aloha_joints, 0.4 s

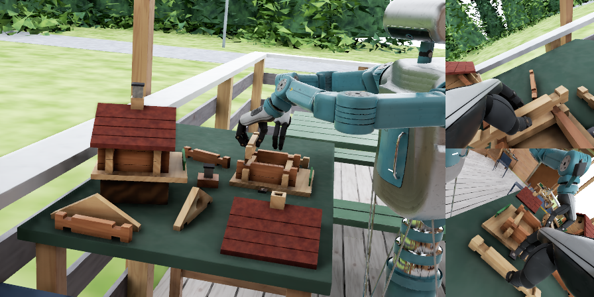R joints 71 66 -65 119 93 -60 -23, 439 -207 69, 0 0 -100, 35 94 0, 38, tips 15 20 124, 21 73 126, 4 73 125. L joints 96 18 -88 92 59 -60 76, 559 -55 107, -10 -32 -94, -98 21 3, 13, tips 17 -30 125, 21 -57 125, 4 -59 125. Torso joints 251. Base. Camera 782 1443 497, -9 -96 -27, -99 7 8
[1.673, 0.306, -1.542, 1.614, 1.032, -1.054, 1.332, 0.14, 0.017, -0.030, 0.125, 0.021, -0.057, 0.125, 0.004, -0.059, 0.125, 1.241, 1.148, -1.126, 2.077, 1.620, -1.045, -0.398, 0.40, 0.015, 0.020, 0.124, 0.021, 0.073, 0.126, 0.004, 0.073, 0.125, 0.251, 0.000, 0.000, 0.000]

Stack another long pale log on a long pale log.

[1.654, 0.307, -1.544, 1.610, 1.016, -1.044, 1.330, 0.00, 0.018, -0.043, 0.122, 0.021, -0.048, 0.122, 0.004, -0.057, 0.124, 1.223, 1.146, -1.136, 2.069, 1.606, -1.028, -0.408, 0.40, 0.015, 0.019, 0.124, 0.021, 0.073, 0.126, 0.004, 0.073, 0.125, 0.253, 0.000, 0.000, 0.000]
